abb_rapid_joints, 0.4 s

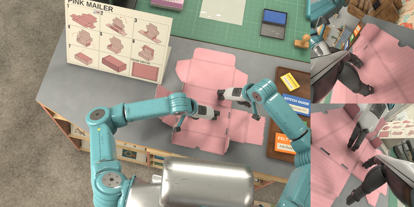R joints 75 30 -64 89 71 -75 -33, 559 -112 36, 18 -24 -95, 17 96 -21, 96, tips 16 -12 123, 20 102 125, 4 106 125. L joints 65 28 -67 109 57 -65 -11, 471 4 17, 22 2 -98, -18 98 -2, 72, tips 13 -2 124, 21 -89 125, 4 -89 125. Torso joints 263. Base. Camera -19 97 1283, 37 8 -93, 22 -97 1
T_ROB_R: MoveAbsJ [75.0,30.0,-64.2,89.2,71.3,-74.6,-33.4], vmax, fine, tool0;
T_ROB_R: g_MoveTo 96.0;
T_ROB_R: Set_thumb [15.7,-12.0,123.1];
T_ROB_R: Set_index [20.1,102.2,125.2];
T_ROB_R: Set_middle [4.1,106.5,125.4];
T_ROB_L: MoveAbsJ [65.0,27.7,-66.7,109.1,57.1,-64.5,-11.3], vmax, fine, tool0;
T_ROB_L: g_MoveTo 71.5;
T_ROB_L: Set_thumb [13.0,-2.5,124.0];
T_ROB_L: Set_index [20.6,-89.0,125.0];
T_ROB_L: Set_middle [4.4,-89.1,125.2];
Set_torso [262.6];
Set_base [0.0,0.0,0.0];

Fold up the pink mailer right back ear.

T_ROB_R: MoveAbsJ [76.8,36.2,-60.1,91.6,79.3,-74.8,-36.8], vmax, fine, tool0;
T_ROB_R: g_MoveTo 73.4;
T_ROB_R: Set_thumb [15.3,3.6,124.3];
T_ROB_R: Set_index [20.8,86.3,125.5];
T_ROB_R: Set_middle [4.2,91.1,125.4];
T_ROB_L: MoveAbsJ [63.5,28.2,-67.1,107.8,57.1,-62.6,-13.0], vmax, fine, tool0;
T_ROB_L: g_MoveTo 68.0;
T_ROB_L: Set_thumb [15.2,-6.2,124.1];
T_ROB_L: Set_index [21.5,-88.8,125.3];
T_ROB_L: Set_middle [4.4,-88.5,125.2];
Set_torso [261.7];
